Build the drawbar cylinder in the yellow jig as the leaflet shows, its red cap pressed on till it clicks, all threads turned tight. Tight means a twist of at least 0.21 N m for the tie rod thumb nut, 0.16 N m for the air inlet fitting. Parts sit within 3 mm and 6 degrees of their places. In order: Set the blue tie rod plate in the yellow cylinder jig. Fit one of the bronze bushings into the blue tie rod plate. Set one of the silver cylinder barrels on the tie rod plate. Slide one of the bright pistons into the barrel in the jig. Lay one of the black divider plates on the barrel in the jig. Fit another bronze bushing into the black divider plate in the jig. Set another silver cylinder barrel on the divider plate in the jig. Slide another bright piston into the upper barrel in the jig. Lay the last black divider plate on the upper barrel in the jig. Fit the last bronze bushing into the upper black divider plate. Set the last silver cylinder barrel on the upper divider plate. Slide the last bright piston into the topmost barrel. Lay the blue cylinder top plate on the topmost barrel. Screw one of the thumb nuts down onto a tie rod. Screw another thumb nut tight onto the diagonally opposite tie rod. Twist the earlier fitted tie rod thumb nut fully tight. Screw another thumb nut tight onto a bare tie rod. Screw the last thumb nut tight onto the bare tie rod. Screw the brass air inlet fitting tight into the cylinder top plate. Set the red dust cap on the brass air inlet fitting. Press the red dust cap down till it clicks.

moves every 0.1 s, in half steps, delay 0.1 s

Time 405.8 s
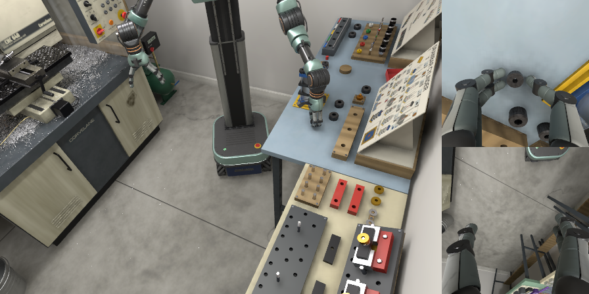C548 R385692533502599489600498500126t500425646i512574647m488574647e364665611 L569751502500600500491500600030t500525645i512478646m488478646e554666576

Lt500496500m500505500
Lt500496500i500504500m500505500
Lt500496500i500505500m500505500
Lt500501500m500500499
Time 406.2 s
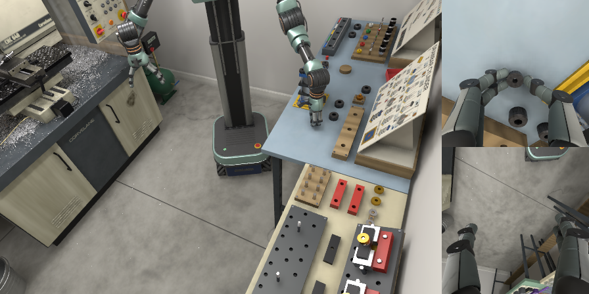C548 R385692533502599489600498500126t500425646i512574647m488574647e364665611 L569751502500600500491500600022t500521645i512482646m488482647e554666576

Lt500500501i500501500m500501500
Lt500495499i500502499m500504499
Lt500491497i500504498m500507498
Lt500493497m500506498
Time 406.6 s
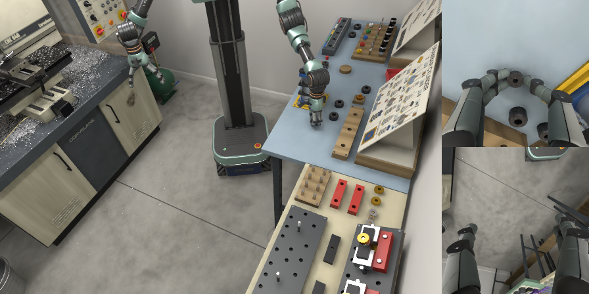C548 R385692533502599489600498500126t500425646i512574647m488574647e364665611 L569751502500600500491500600021t500521646i512483647m488482647e554666576

L500488504t500493497i500505498m500506498
L500472504
L501448506500494500500t500493498
L499424514500488500500m500507498
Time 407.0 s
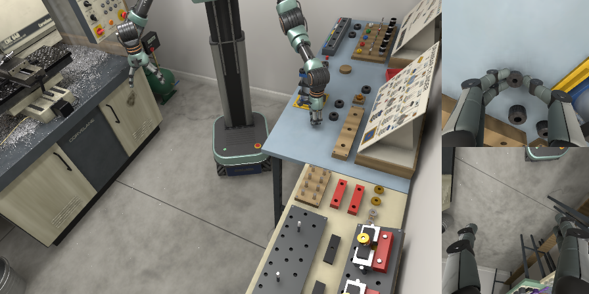C548 R385692533502599489600498500126t500425646i512574647m488574647e364665611 L569746502500600500490500599020t500520645i512483646m488483647e555668579

L500406528500478500500t500492498
L501404541500468500500t500491497i500506498
L503404547500460500500t500490497i500507498m500508498
L501406548500458500500m500508497
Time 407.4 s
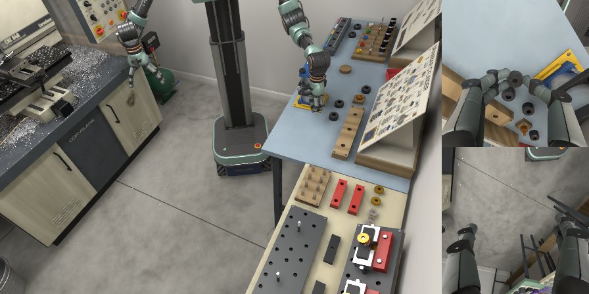C548 R385692533502599489600498500126t500425646i512574647m488574647e364665611 L569728508500600499472501596020t500520645i512483646m488483647e560673589

L501406548501456502500m500509497
L501406548501456502500
L502406550497456502500
L502412555489454504500
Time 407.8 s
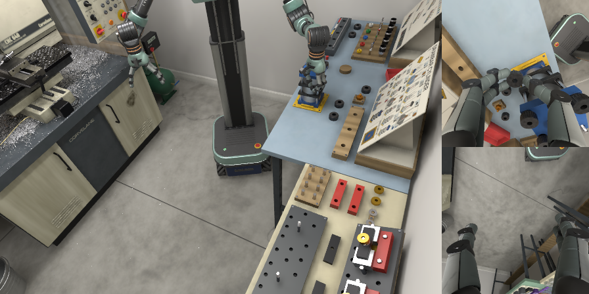C548 R385692533502599489600498500126t500425646i512574647m488574647e364665610 L569706520500600498440502580019t500520645i512483646m488483647e569672597

L503424559487450505500
L502446557494452506500
L501466556501450506500
L499482561505444504500
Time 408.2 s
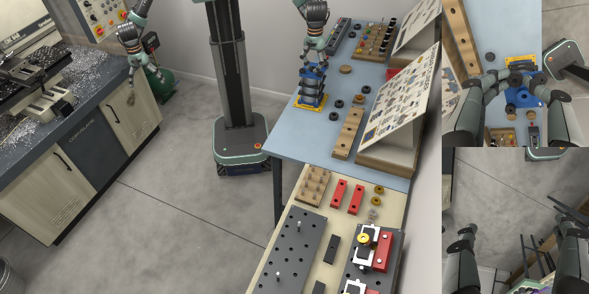C548 R385691534502599488600498500126t500425646i512574647m488574647e364665610 L569694530499600491419504558019t500520645i512483646m488483647e584666608

L499492568509438504500
L500496570513438502500
L503498571512436500500
L504498572507436500500
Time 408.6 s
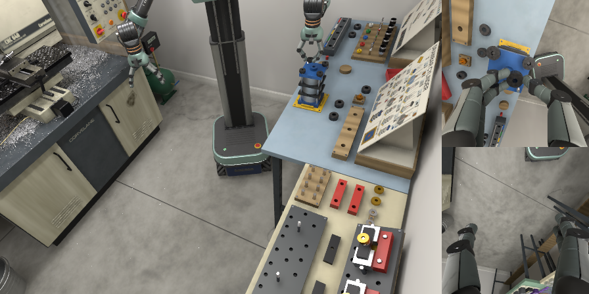C548 R385692533502599489600498500126t500425646i512574647m488574647e364665610 L569693546501600499401501511019t500520645i512483646m488483647e596658618

L503500563501444502500
L500504551501454502500
L499514533501470502500
L499526517501484502500
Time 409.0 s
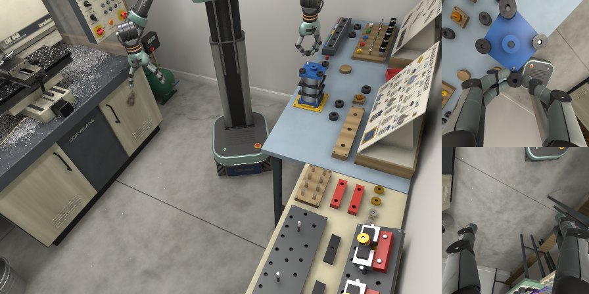C548 R385691534502599488600498500126t500425646i512574647m488574647e364665610 L569695557500600500403500478019t500520645i512483646m488483647e609637626

L499524505
L499512503
hold
hold
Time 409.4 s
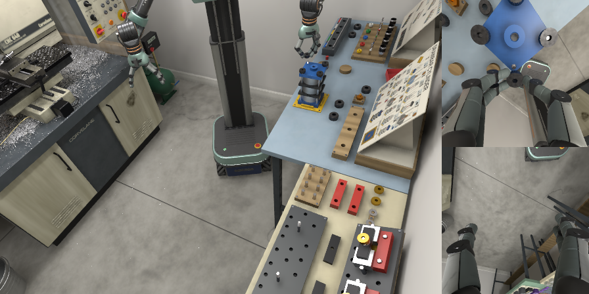C548 R385692533502599489600498500126t500425646i512574647m488574647e364665610 L569698557500600500403500475019t500520645i512483646m488483647e608640627

hold
hold
hold
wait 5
L505506492
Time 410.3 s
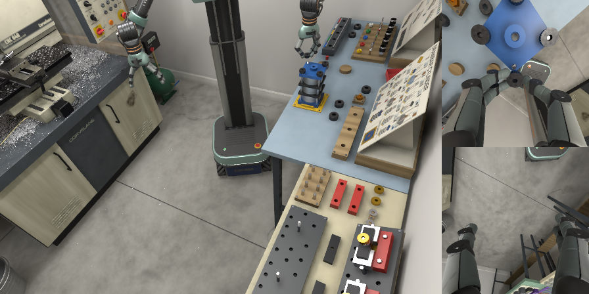C548 R385691533502599489600498500126t500425646i512574647m488574647e364665610 L569698557500600500403500475019t500520645i512483646m488483647e608640627

L508514486
L505518490
L502516496499500498500
L500514500
